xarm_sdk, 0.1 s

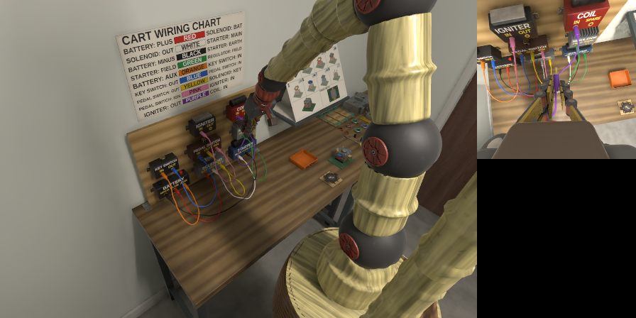R 552 -252 1243, 41 -14 -90, -33 -94 0, 11. Camera 45 434 1833, 47 -59 -65, -78 -63 1
arm.set_servo_cartesian([552.2, -251.7, 1242.6, -179.8, -25.4, -19.5])
arm.set_gripper_position(74)

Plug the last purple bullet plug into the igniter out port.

arm.set_servo_cartesian([591.9, -220.1, 1239.9, -179.5, -23.9, -15.6])
arm.set_gripper_position(0)
